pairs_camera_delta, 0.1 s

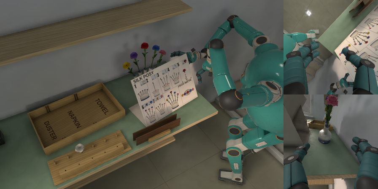R 246 -233 1751, -93 29 -24, -38 -79 48, 112, tips 0 -65 146, 12 64 146, -12 64 147. L 359 -66 1358, 1 71 70, -95 -21 23, 60, tips 0 39 145, 12 -38 147, -12 -38 147. Base. Camera 1159, -1 -72 -70

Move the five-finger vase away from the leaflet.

R: position x=+13 y=-10 z=+0 rotation rx=-1.0 ry=-1.2 rz=+0.4 grip=+1 thumb thumb_x=+0 thumb_y=+0 thumb_z=+0 index index_x=+0 index_y=+0 index_z=+0 middle middle_x=+0 middle_y=+1 middle_z=+0 | L: position x=+0 y=+0 z=+0 grip=+1 thumb thumb_x=+0 thumb_y=+0 thumb_z=+0 index index_x=+0 index_y=+0 index_z=+0 middle middle_x=+0 middle_y=+0 middle_z=+0 | base forward=+0 left=+0 turn_left=+0.0
